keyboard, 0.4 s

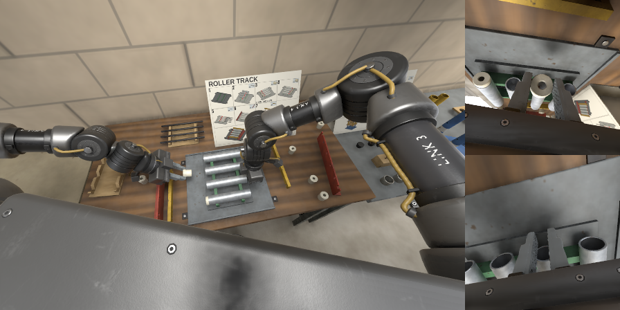R 73 617 284, 0 100 0, 19 0 -98, 16. L -196 577 285, 54 83 15, -14 -8 99, 30. Base. Head 10 57. Camera 666, 0 84 54, 100 0 0

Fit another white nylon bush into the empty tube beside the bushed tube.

L> d39 f24 s35 k2 q2 l9 x30
